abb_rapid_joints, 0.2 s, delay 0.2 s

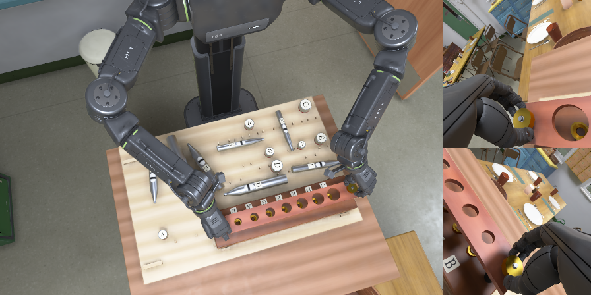R joints 95 40 -113 80 79 -38 30, 649 -202 157, -1 -1 -100, 95 32 -1, 23, tips 10 22 104, 21 57 105, 5 58 105, -8 34 50, -17 33 45. L joints 102 27 -124 79 66 -63 98, 652 209 158, 0 0 -100, -82 -57 0, 23, tips 14 -20 105, 21 -56 106, 5 -56 105, -8 -34 50, -18 -34 45. Torso joints 874. Base. Camera 753 -219 1133, -32 8 -94, 27 96 -1
T_ROB_R: MoveAbsJ [95.3,40.4,-113.0,80.0,78.9,-38.2,29.8], vmax, fine, tool0;
T_ROB_R: g_MoveTo 22.8;
T_ROB_R: Set_thumb [9.9,22.2,104.0];
T_ROB_R: Set_index [20.6,57.1,105.4];
T_ROB_R: Set_middle [5.2,58.2,105.2];
T_ROB_R: Set_ring [-7.9,33.7,50.0];
T_ROB_R: Set_little [-17.5,32.9,44.6];
T_ROB_L: MoveAbsJ [101.7,27.5,-124.4,79.0,65.9,-63.2,97.9], vmax, fine, tool0;
T_ROB_L: g_MoveTo 23.5;
T_ROB_L: Set_thumb [13.7,-20.0,104.6];
T_ROB_L: Set_index [20.7,-56.2,105.9];
T_ROB_L: Set_middle [4.7,-55.9,104.9];
T_ROB_L: Set_ring [-8.2,-33.6,49.8];
T_ROB_L: Set_little [-17.7,-34.1,45.1];
Set_torso [873.6];
Set_base [0.0,0.0,0.0];

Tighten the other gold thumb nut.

T_ROB_R: MoveAbsJ [96.8,37.8,-114.7,83.6,62.5,-48.5,64.6], vmax, fine, tool0;
T_ROB_R: g_MoveTo 8.2;
T_ROB_R: Set_thumb [17.0,31.6,101.9];
T_ROB_R: Set_index [18.8,52.3,104.3];
T_ROB_R: Set_middle [4.6,52.9,104.1];
T_ROB_R: Set_ring [-8.4,34.2,48.3];
T_ROB_R: Set_little [-17.4,33.9,43.3];
T_ROB_L: MoveAbsJ [101.6,27.7,-124.1,79.2,65.6,-63.2,97.7], vmax, fine, tool0;
T_ROB_L: g_MoveTo 8.5;
T_ROB_L: Set_thumb [12.8,-32.0,101.5];
T_ROB_L: Set_index [19.7,-49.2,103.9];
T_ROB_L: Set_middle [4.7,-53.0,103.7];
T_ROB_L: Set_ring [-8.2,-34.6,47.4];
T_ROB_L: Set_little [-17.9,-35.0,43.3];
Set_base [0.2,0.0,0.0];
